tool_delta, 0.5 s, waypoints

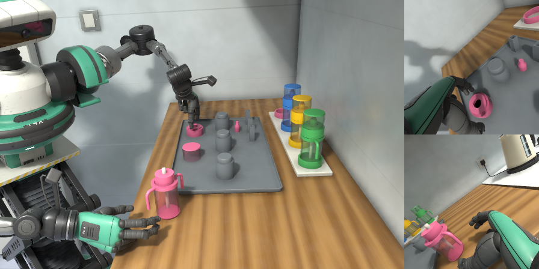R -162 469 618, 62 34 71, 76 0 -66, 74, tips 15 2 124, 24 91 125, 6 91 125, -10 40 66, -22 39 60. L -57 455 1145, 1 100 -1, -14 -1 -99, 69, tips 15 -5 125, 24 -89 126, 6 -89 125, -10 -40 66, -21 -39 60. Base. Camera 516, -2 41 91, 100 5 0

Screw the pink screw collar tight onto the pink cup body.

R499500500500500500501t500500500i500499500m500499500r500500500l500500500 L498491502501500493501t500500500i500500500m500500500r500500500l500500500 B500500500
